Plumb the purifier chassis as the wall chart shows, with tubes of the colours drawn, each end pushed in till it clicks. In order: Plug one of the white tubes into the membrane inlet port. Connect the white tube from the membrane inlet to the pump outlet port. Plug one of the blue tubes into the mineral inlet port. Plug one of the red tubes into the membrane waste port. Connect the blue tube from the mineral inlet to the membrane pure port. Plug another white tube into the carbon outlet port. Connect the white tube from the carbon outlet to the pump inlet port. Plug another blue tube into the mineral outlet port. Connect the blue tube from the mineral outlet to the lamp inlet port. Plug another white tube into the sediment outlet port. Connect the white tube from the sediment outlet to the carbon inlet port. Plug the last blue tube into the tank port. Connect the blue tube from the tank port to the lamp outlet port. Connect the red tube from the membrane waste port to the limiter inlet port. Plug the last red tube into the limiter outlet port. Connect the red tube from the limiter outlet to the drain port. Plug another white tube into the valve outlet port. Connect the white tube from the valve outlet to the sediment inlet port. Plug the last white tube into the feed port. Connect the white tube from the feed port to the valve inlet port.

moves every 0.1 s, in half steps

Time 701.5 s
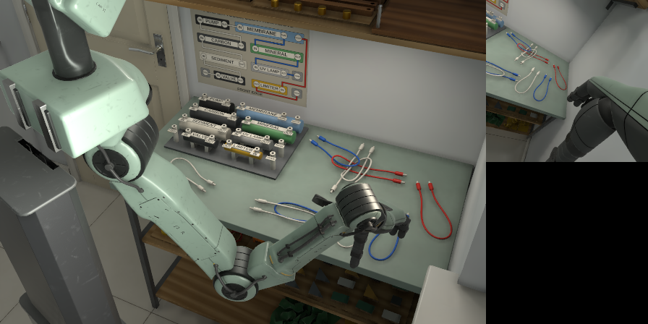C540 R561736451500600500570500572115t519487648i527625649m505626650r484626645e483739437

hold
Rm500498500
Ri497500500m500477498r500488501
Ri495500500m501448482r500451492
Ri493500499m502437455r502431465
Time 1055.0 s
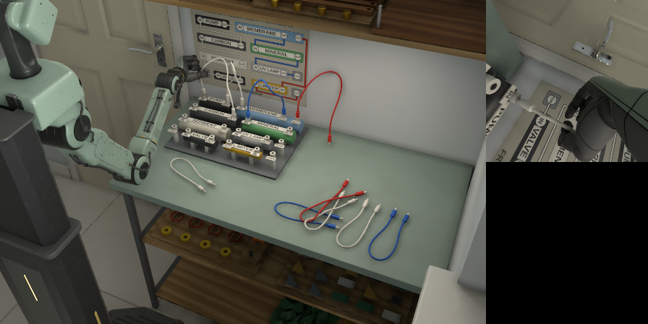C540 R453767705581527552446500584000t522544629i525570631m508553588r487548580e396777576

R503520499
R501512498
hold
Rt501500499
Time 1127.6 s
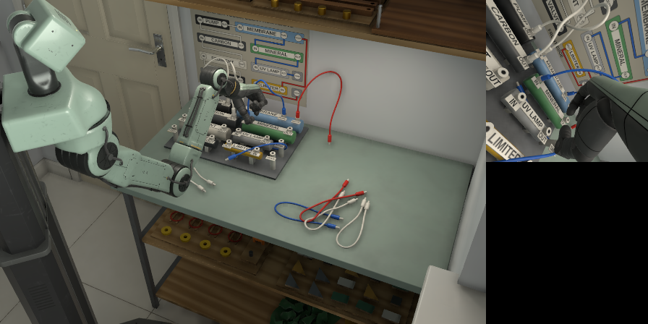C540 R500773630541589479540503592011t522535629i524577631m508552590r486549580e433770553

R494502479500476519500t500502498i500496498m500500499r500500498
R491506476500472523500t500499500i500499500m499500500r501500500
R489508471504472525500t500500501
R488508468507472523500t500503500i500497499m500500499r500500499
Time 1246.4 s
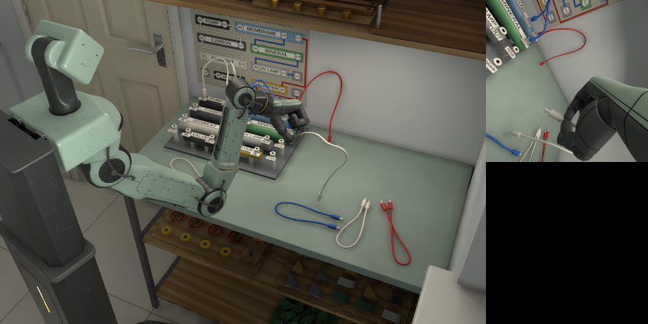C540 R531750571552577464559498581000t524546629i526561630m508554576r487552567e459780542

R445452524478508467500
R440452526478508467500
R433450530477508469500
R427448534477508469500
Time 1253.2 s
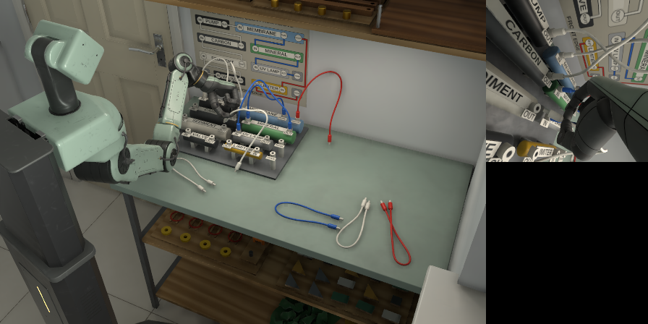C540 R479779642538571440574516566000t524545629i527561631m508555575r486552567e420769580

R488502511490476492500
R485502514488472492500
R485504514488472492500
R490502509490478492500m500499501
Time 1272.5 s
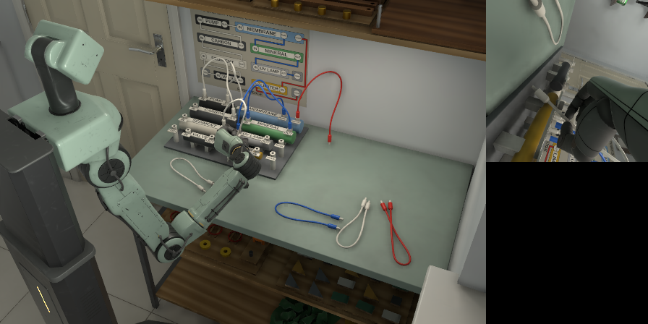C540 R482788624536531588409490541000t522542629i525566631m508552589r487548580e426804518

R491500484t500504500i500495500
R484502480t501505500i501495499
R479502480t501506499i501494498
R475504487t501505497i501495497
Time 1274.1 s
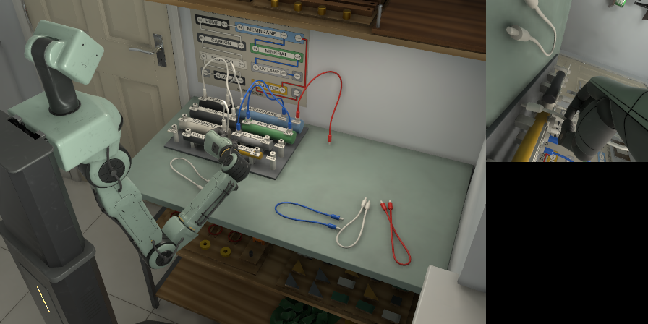C540 R474786620536531588409490541000t522546628i525562630m508553576r487550568e420805515

R499502502r500502499
R501510503
R501518504
R502520505
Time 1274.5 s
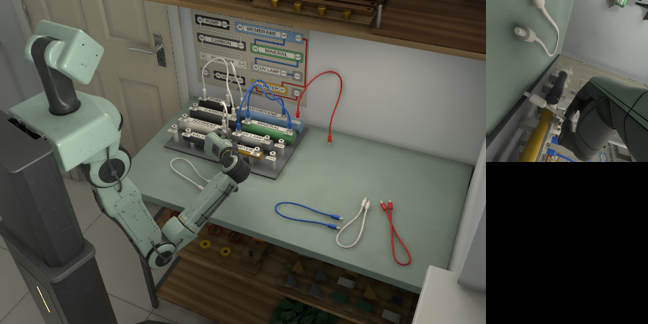C540 R474789621536531588409490541000t522546628i525562630m508554576r487552568e419806514

R504514506
R502508505
R501504504
hold
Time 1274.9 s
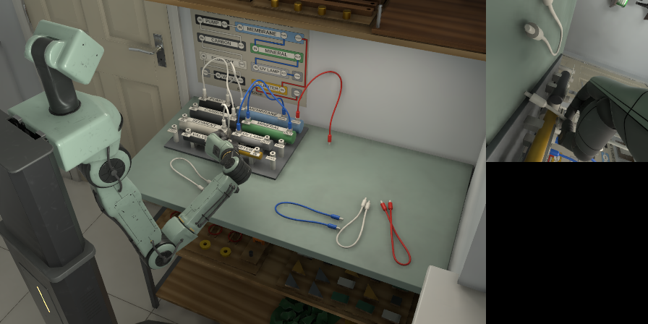C540 R474791622536531588409490541000t522546628i525562630m508554576r487552568e419806515

hold
hold
R498496499
R496494501
hold
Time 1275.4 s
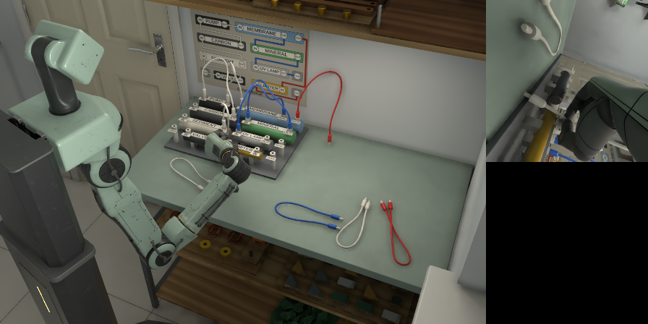C540 R474790622536531588409490541000t522546628i525562630m508554576r487552568e419806515

hold
hold
Rt503520488i504481487m500500501r500499501
Rt502509494i502493494m500498504r500498505
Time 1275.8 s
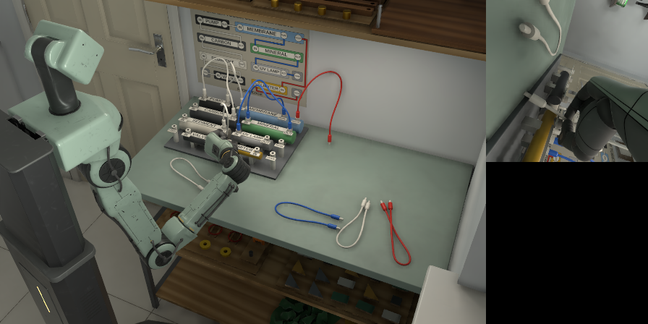C540 R474790622536531588409490541000t522546628i525562630m508554576r487552568e419806515

Rt500496499i499508499m500500507r500499507
Rt500491501i498513501m500501509r500498509
Rt500489502i497514502m500500508r500498507
Rm500499506
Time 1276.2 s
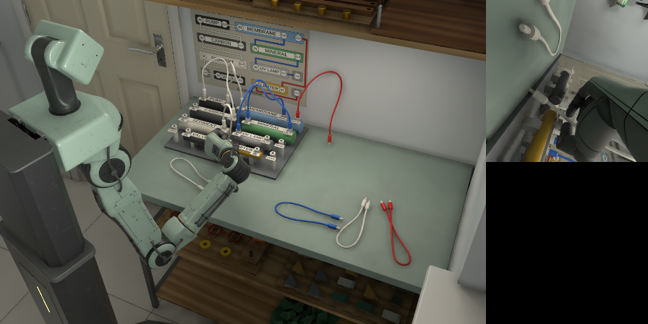C540 R474790622536531588409490541007t522538628i524575631m508553586r487549578e419806515

Rt500498500i500502500
Rt500501500i500499500r500500501
hold
hold
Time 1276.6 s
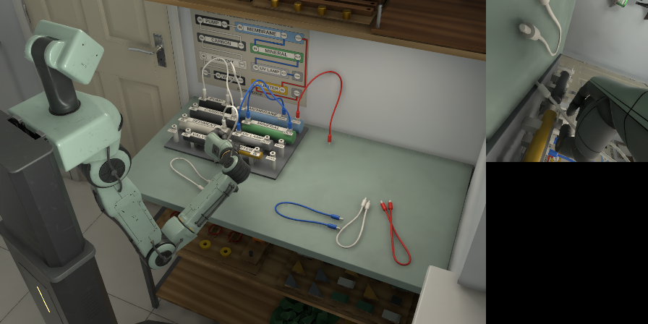C540 R474790622536531588409490541009t522536629i523577631m508552589r487548580e419806515

hold
R495498490t500499500
R490496480498502499500
R484500471492504499500
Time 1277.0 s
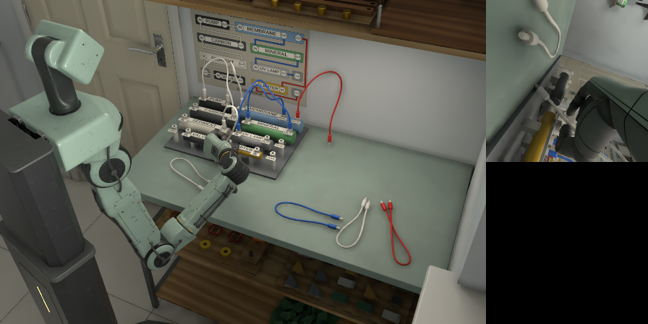C540 R473789620537532588409490541010t522536629i523577631m508552589r487548580e418806513

R482508466485504501500
R485516470482504502500
R489522475482504502500
R491520482487502500500
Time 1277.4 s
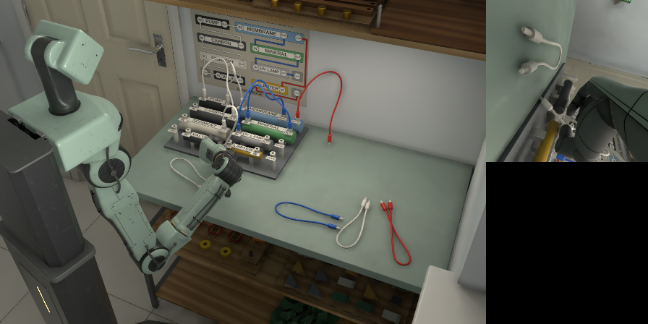C540 R470793613539542582411494545010t522536629i523577631m508552589r487548580e414807511

R495514490496500501500
R497508497
hold
hold
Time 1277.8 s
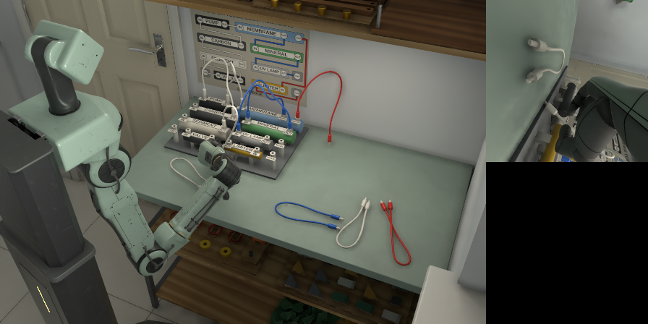C540 R469795612539544581411495545010t522536629i523577631m508552589r487548580e413807510

hold
R495506509500500513500t500501500
R488510515502500526500
R485512518504500531500
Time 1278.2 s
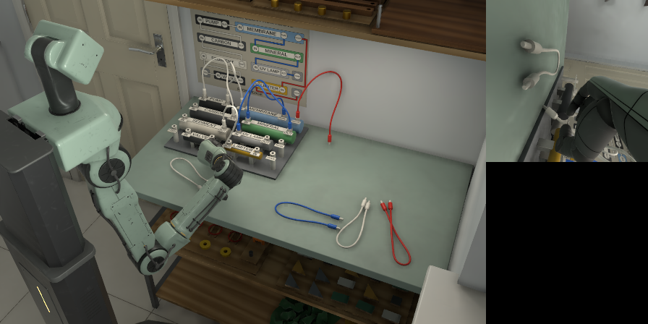C540 R467797614533548581412484545009t522536629i523577631m508552589r487548580e413807510

R487512519504502531500
R497512522503502528500
R505512523502500524500
R507510522502500513500
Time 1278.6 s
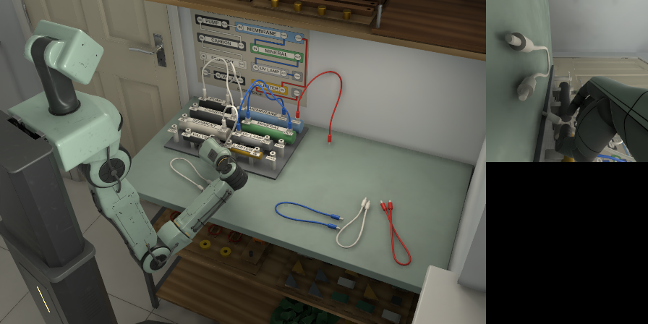C540 R466800619524552582418466545009t522536629i523577631m508552589r487548580e415806512

R507508517502500505500
R503504510
hold
R500500500
hold
Rt500501500i500498500
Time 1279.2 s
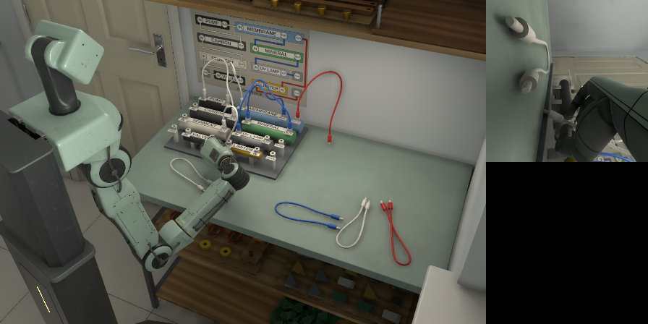C540 R467800621523551583418464545009t522536629i523577631m508552589r487548580e416806513

R501502503t500504500i501495500
R502502505i501495500
R502502505i501495500
Ri501495500
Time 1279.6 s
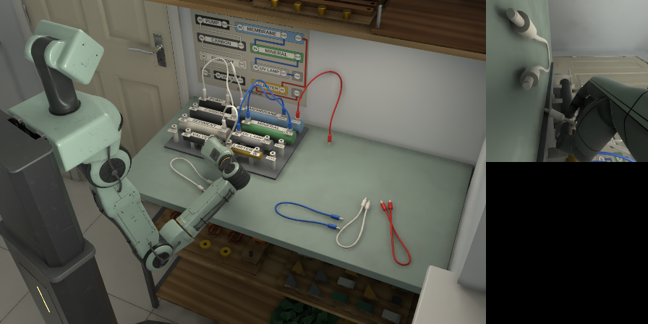C540 R467801622523551583418465545002t523540629i525570631m508552589r487548580e417806513

Rt500502500i501495500
Rt500503500i500495500
Rt500504500i500495500
R498500499t500504500i500495499
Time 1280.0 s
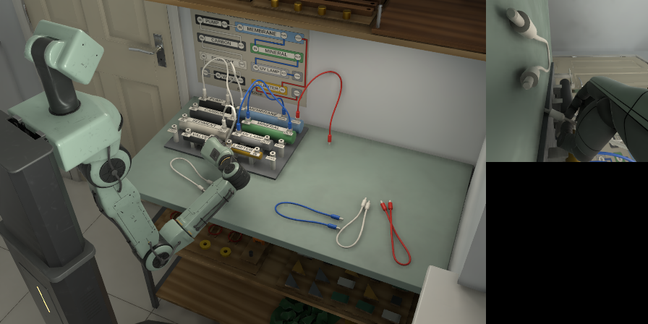C540 R467801621523551583418465545000t522542629i525565632m508552589r487548580e417806513

R496498494t500505500i501494499
R494494487t500501499i501498499
R491486482t501511494i502489493m500500498r500500498
R491476482t502520488i504481487m500500496r500500496
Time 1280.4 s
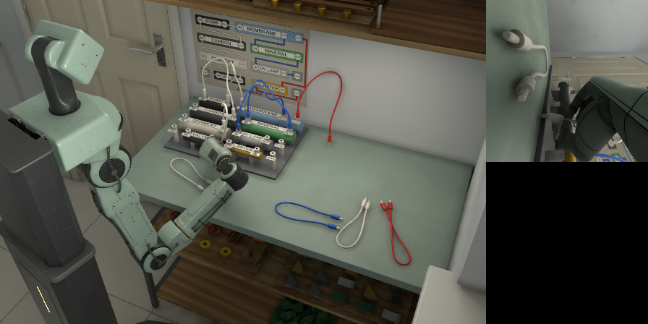C540 R466799619523551583418465545000t523544629i525564631m508552588r487548579e415806512

R493464485t503526484i505477483
R494454487t502521488i504480487m500500496r500500496
R496446492t502517491i504484490m500500496r500500497
R499446497t501513494i502488493m500500496r500500497
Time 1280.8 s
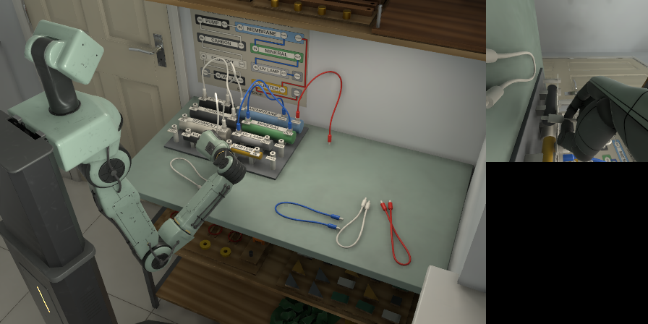C540 R465788616524551583418465545000t523544629i525563631m508552583r487548574e417806513

R500466500t501512494m500500496r500501497
Rm500500496r500501497
Ri501488493m500500496r500501497
Rm500501497r500501497
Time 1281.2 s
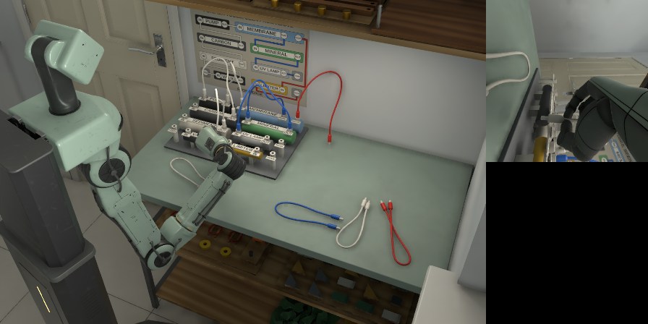C540 R465785616523551583418465545000t523544629i527564631m508552577r487550570e418806514

hold
Rm500501499r500501498
Rr500502499
hold
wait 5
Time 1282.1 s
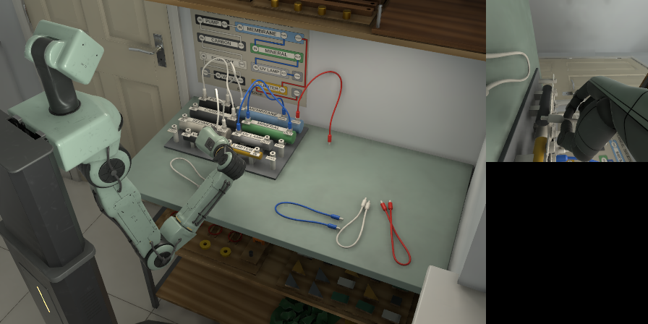C540 R465785616523551583418465545000t523544629i526564631m508554576r487552568e418806514

hold
hold
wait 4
R494486500
R488470504
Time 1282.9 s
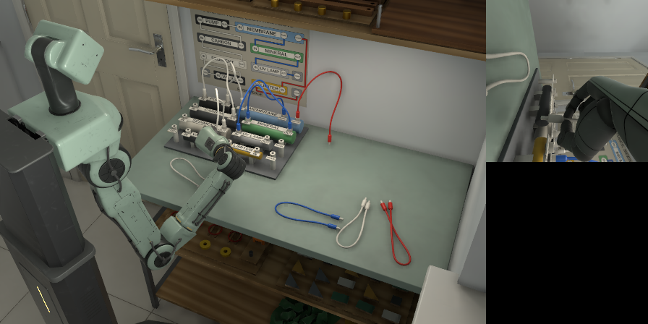C540 R464784616523551583418464545000t523544629i526564631m508554576r487552568e418806514

R480456510
R469452517
R456452529498502499500
R446454541498504499500
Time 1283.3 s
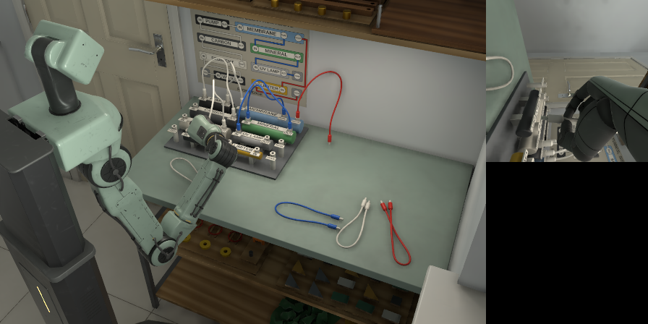C540 R458774620524552582418465546000t523544629i526564631m508554576r487552568e420805518

R440460551499508497500t501513493i502487492
R437470559499514496500t501516492i502485491
R442478565498518495500t502518490i504483489
R449484567495520496500t502520488i504481487
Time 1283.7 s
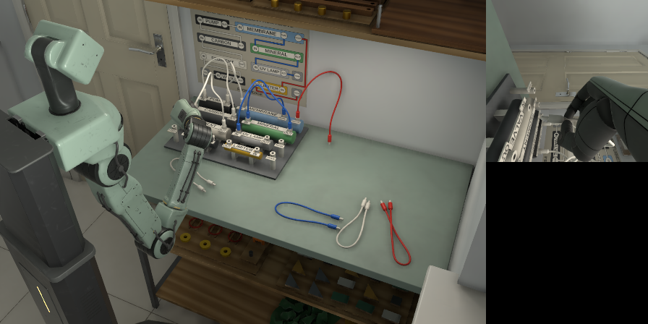C540 R445768633534553578423469555000t523544629i525563631m508554576r487552568e418804524

R458490566496522494500t503522487i505479486
R465494564496522494500t503524485i505477484
R471496566496524494500
R477498566496526494500
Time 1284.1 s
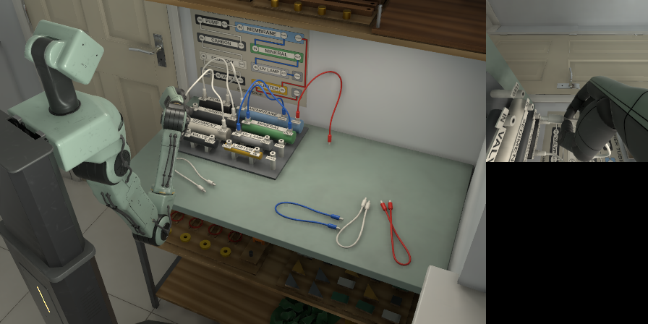C540 R438766647548555568433474569000t523545628i525563630m508554576r487552568e414802534

R483504568494528492500i505478484
R490506573494528492500
R499510578492530491500
R506512582492532491500
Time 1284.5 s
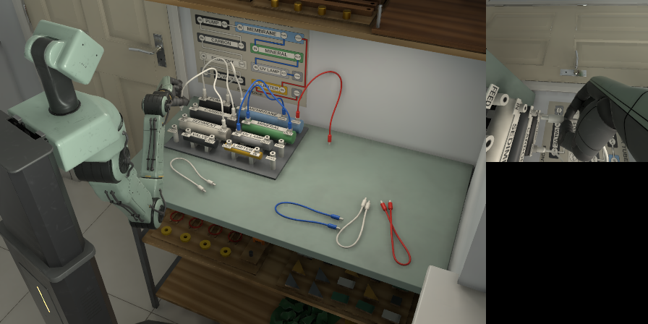C540 R437767662565555552448481584000t523545628i525563630m508554576r487552568e409797547

R513516585494530492500
R521518586494526494500
R528520579496520494500
R531520570498514495500
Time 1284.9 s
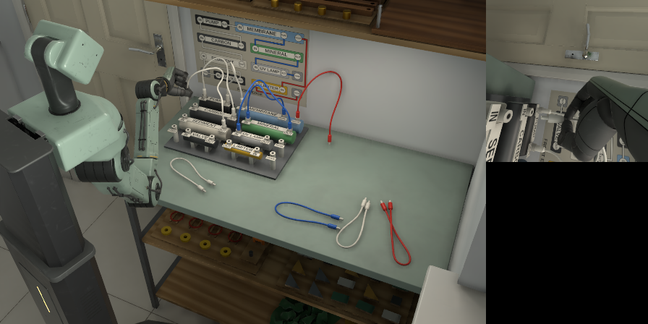C540 R441770680576554535466487593000t523545628i525563630m508554576r487552568e406789562

R530522555
R526522541501502498500
R520522528
R514520520
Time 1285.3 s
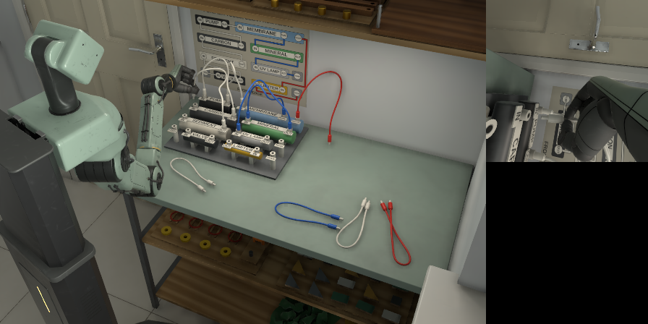C540 R447775690579553532469488594000t523545628i525563630m508554576r487552568e407784567

R508514509t503523486i505480486
Rt502519490i504483490m500501498r500500499
Rt502515492i503487492r499501498
Rt501512494i502489494
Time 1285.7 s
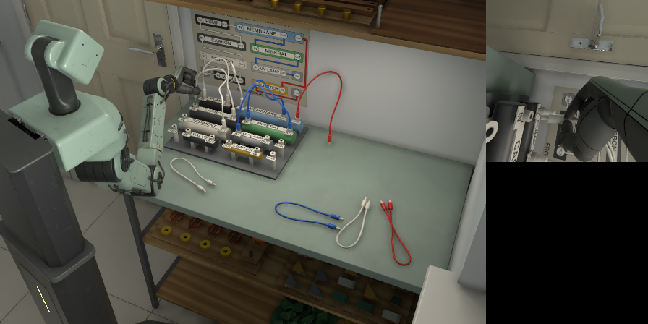C540 R447776691578553532469488594000t523544629i525563630m508555574r486552567e408784567

hold
Rm500500501r500499501
hold
hold
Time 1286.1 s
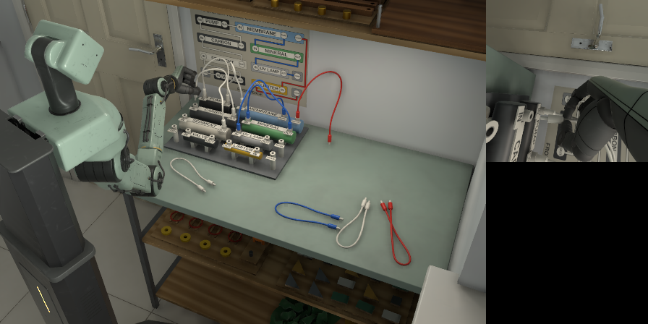C540 R448776691578553533469488594000t523544629i528563631m508555575r486552567e408784567

hold
hold
hold
hold
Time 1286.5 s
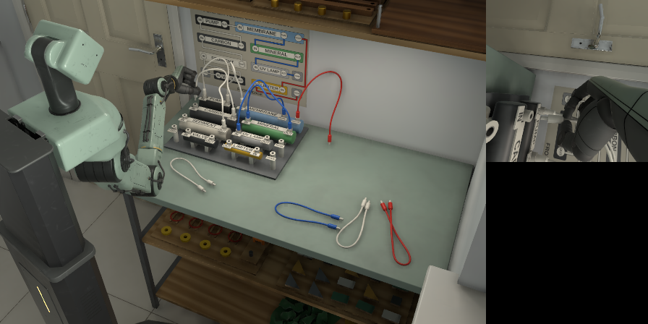C540 R448776691578553533469488594000t523544629i528563631m508555575r486552567e408784567

hold
hold
hold
hold
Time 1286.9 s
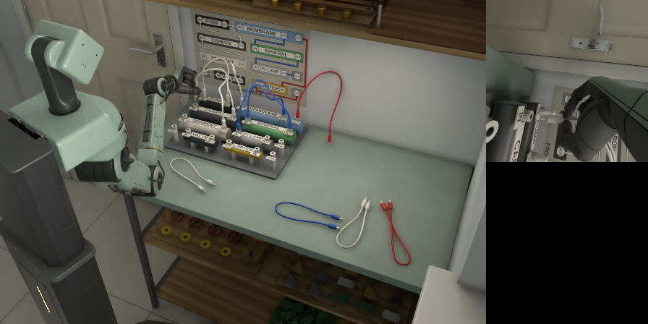C540 R448776691578553533469488594000t523544629i528563631m508555575r486552567e408784567

hold
hold
hold
hold
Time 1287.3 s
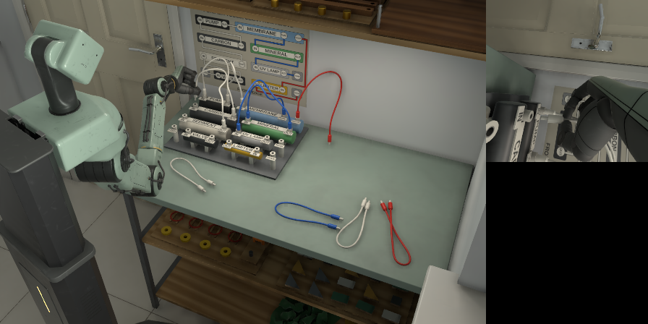C540 R448776691578553533469488594000t523544629i528563631m508555575r486552567e408784567

hold
hold
hold
hold
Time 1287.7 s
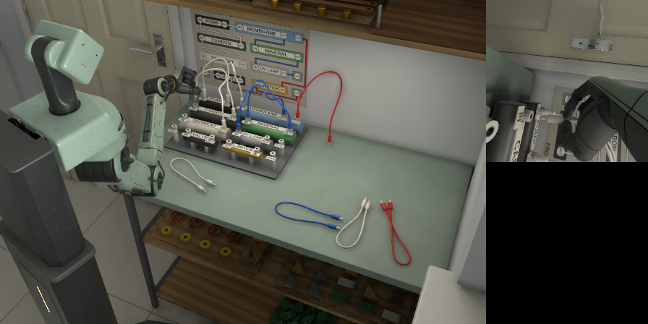C540 R448776691578553533469488594000t523544629i528563631m508555575r486552567e408784567

hold
hold
hold
hold
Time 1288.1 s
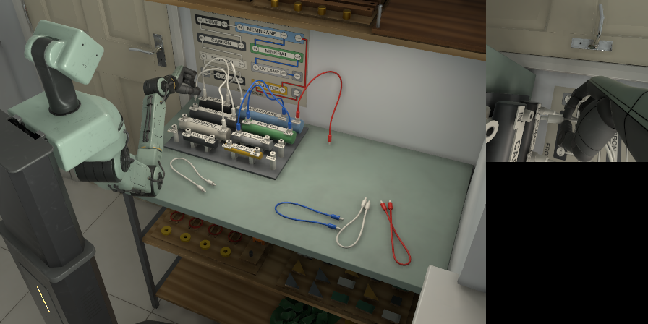C540 R448776691578553533469488594000t523544629i528563631m508555575r486552567e408784567

hold
hold
hold
hold
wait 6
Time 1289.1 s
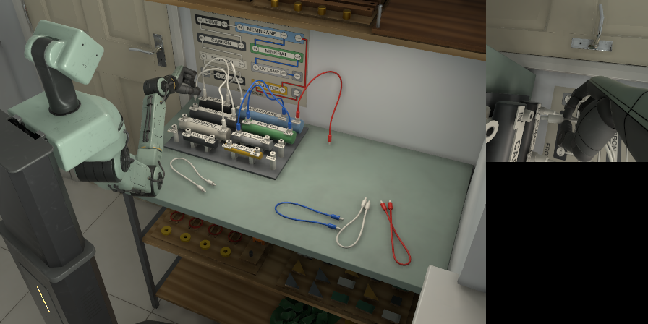C540 R448776691578553533469488594000t523544629i528563631m508555575r486552567e408784567

hold
hold
hold
hold
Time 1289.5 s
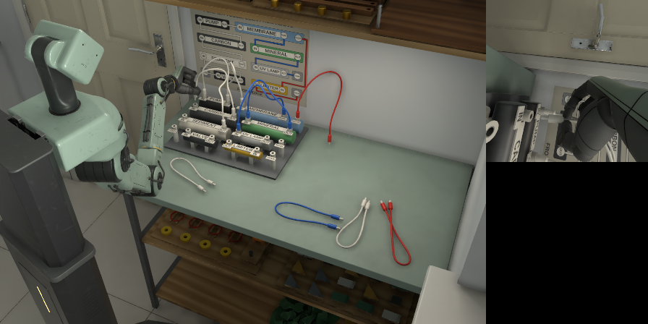C540 R448776691578553533469488594000t523544629i528563631m508555575r486552567e408784567

hold
hold
hold
hold
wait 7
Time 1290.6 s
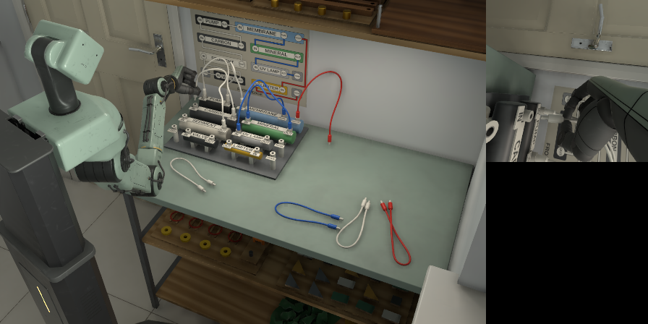C540 R448776691578553533469488594000t523544629i528563631m508555575r486552567e408784567

hold
hold
hold
hold
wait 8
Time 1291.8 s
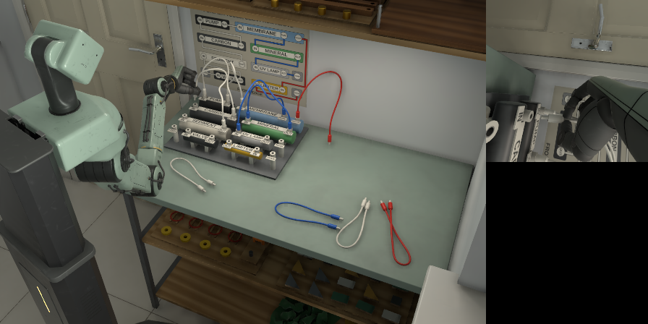C540 R448776691578553533469488594000t523544629i528563631m508555575r486552567e408784567

hold
R499506496494510504500
R499510491491520508500
R499510491493520508500t501514493i500487492
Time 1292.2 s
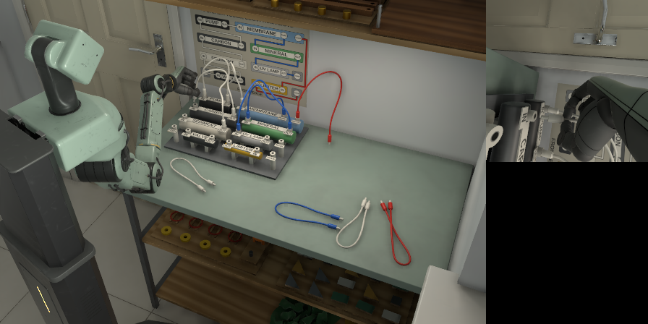C540 R447778689579557523478491597000t523544629i528563631m508555575r486552567e407783569

R498512493496514507500t501516491i500485490
R499510496t502518490i502483489
R500506500497502501500t502521488i503481487
R503504503t502517491i503485490
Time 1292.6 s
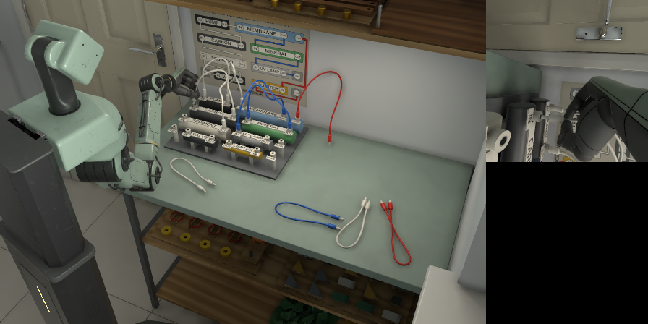C540 R447780688578559518483492598000t523544629i525563631m508555575r486552567e406781571

R504504506t501512494i502488494m500500499r500501499
R506504506i502489494
R506502506m500499500
R505502504r500499501
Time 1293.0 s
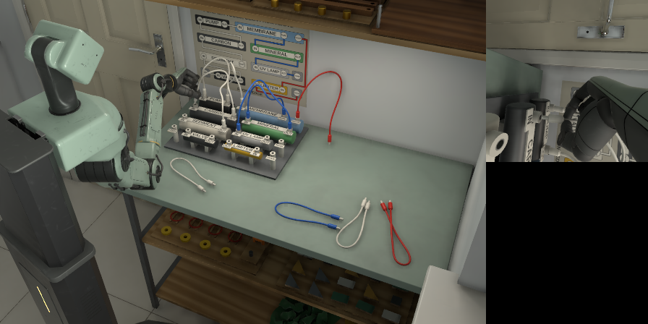C540 R449781690578559518483492598000t523544629i527563631m508554575r486553566e406781571

R505504504m500500501
hold
R503502503
R502502501
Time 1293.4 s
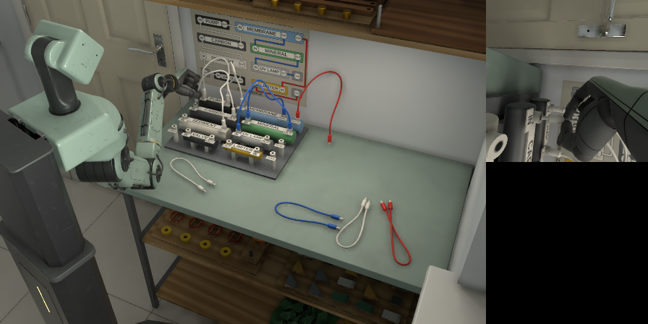C540 R449782691578560518483492598000t523544629i527563631m508554575r486552567e407780572

hold
hold
hold
R496500494510504491500
R491500490517506481500
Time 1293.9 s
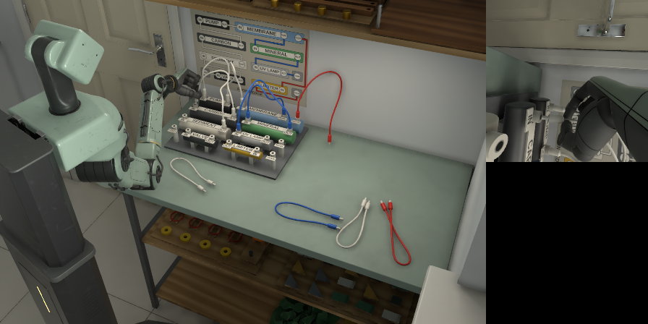C540 R449782690580557519484490598000t523544629i527563631m508554575r486552567e406782570

R487498489520508479500t501514493i501487492
R487498489520508479500t502516491i502485490
R489500488520508477500t502518490i502483489
R489500490520508477500t502521488i503481487
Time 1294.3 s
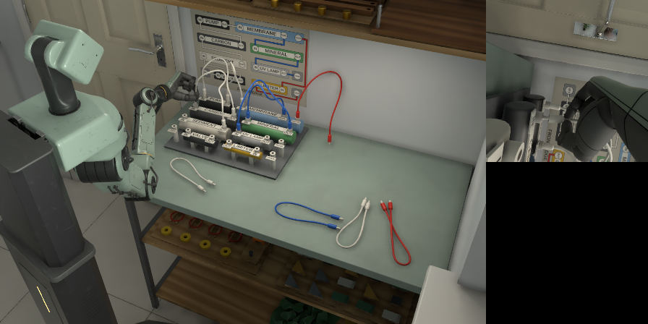C540 R447780688589541521487478597000t523544629i525563631m508554575r486552567e402787564

R489502490520508479500t503523487i505480486
R489502490517506481500t504525485i505478484
R494502494510502495500t503524485
R498502499502496513500
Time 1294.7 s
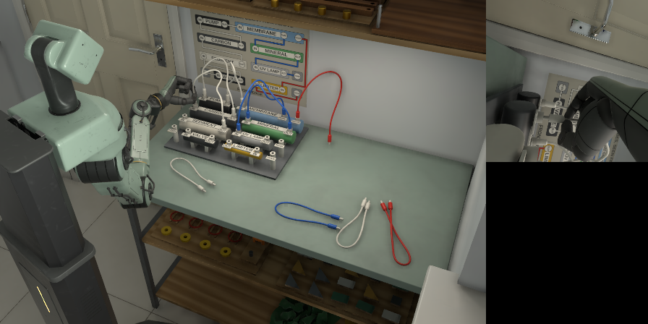C540 R445780686593529522488468594000t523545629i525563630m508554575r486552567e400790560

R502502501497492522500
R502502501497492522500
hold
R500502500499498504500
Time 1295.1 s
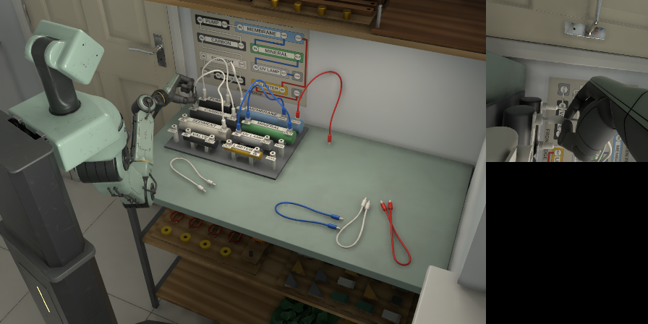C540 R446780686587541526488467594000t522545629i525563630m508554575r486552567e402790560

hold
hold
hold
hold
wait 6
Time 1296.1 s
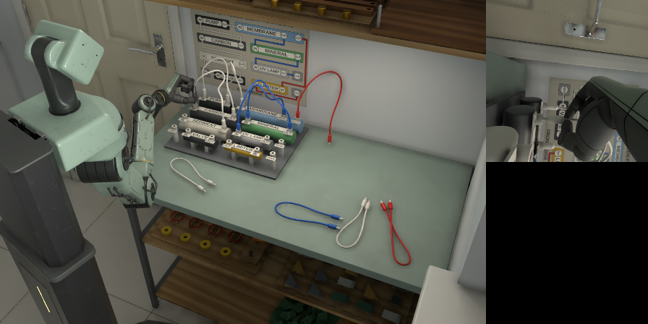C540 R446780686587542526487468594000t522545629i525563630m508554575r486552567e402790560

R496510501
R494516500
R494524498
R498530499
